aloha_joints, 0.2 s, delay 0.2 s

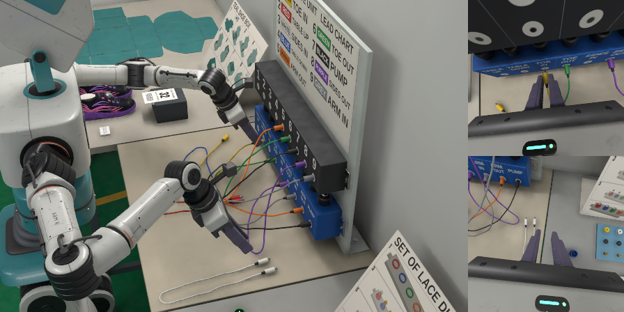R joints 128 88 -120 128 -104 73 -137, 450 -378 1022, 50 -1 -87, -2 -100 0, 26. L joints 69 22 -65 85 45 -86 52, 639 108 952, 50 -2 -87, -3 -100 0, 13. Torso joints 382. Base. Camera 144 -1413 2047, 22 78 -58, 96 -28 -2
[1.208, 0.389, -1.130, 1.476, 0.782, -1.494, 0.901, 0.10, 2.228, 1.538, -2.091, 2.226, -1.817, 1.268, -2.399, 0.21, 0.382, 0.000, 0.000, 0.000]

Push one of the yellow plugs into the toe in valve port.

[1.158, 0.390, -1.148, 1.463, 0.743, -1.440, 0.908, 0.00, 2.228, 1.539, -2.091, 2.226, -1.816, 1.268, -2.400, 0.21, 0.382, 0.000, 0.000, 0.000]
